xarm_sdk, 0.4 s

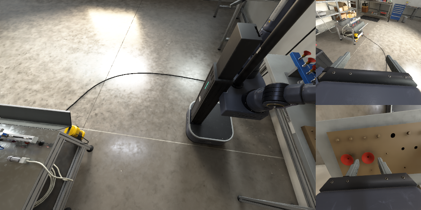R 412 -539 65, 0 0 -100, 1 100 0, 56. L -169 475 297, -86 -32 -41, -35 94 0, 110. Base. Camera -504 -668 735, -7 49 -87, 99 14 0
right.set_servo_cartesian([411.8, -538.7, 64.9, 180.0, -0.1, 179.7])
right.set_gripper_position(431)
left.set_servo_cartesian([-169.0, 474.5, 297.3, 179.9, -65.8, -159.6])
left.set_gripper_position(850)
base.move(0.0, 0.0, 0.0)

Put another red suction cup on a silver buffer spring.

right.set_servo_cartesian([411.7, -539.0, 31.3, 180.0, -0.1, 179.7])
left.set_servo_cartesian([-168.9, 474.4, 297.3, 180.1, -65.9, -159.8])
